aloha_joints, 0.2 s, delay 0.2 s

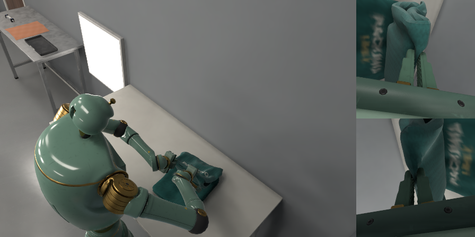R joints 59 40 -95 103 23 -53 4, 505 -121 224, 69 29 -66, -64 -17 -75, 7. L joints 50 6 -88 90 42 -119 49, 462 6 231, 71 22 -67, 65 17 74, 7. Torso joints 528. Base. Camera -173 -771 1496, 46 57 -68, 80 -59 5
[0.871, 0.101, -1.538, 1.567, 0.735, -2.080, 0.847, 0.06, 1.024, 0.705, -1.664, 1.801, 0.399, -0.932, 0.063, 0.06, 0.528, 0.000, 0.000, 0.000]

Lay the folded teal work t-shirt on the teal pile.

[0.791, 0.069, -1.598, 1.532, 0.689, -2.074, 0.925, 0.07, 0.925, 0.732, -1.679, 1.813, 0.294, -0.922, 0.096, 0.07, 0.528, 0.000, 0.000, 0.000]
